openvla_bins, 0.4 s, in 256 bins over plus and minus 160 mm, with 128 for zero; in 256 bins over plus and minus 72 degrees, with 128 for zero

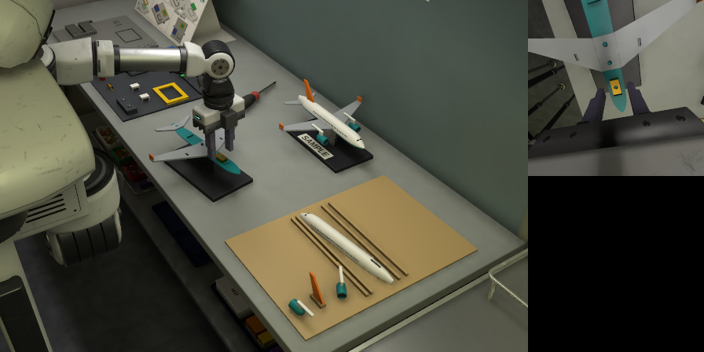R -99 -61 1398, -1 80 60, 75 -39 53, 39. Base. Camera 907, 0 -79 -61

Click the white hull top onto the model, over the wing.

172 140 95 128 129 128 91 128 128 128
